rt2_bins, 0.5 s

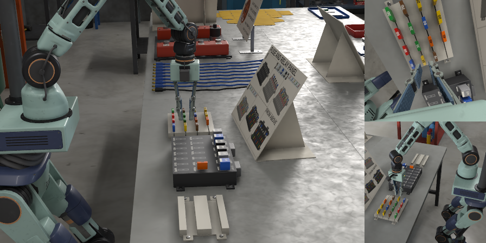R 449 229 883, -1 -1 -100, 100 -7 -1, 23. Base. Camera 387 -1618 1558, 2 93 -36, 100 -4 -3

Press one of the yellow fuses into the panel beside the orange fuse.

0 128 135 123 128 128 140 213 128 128 128
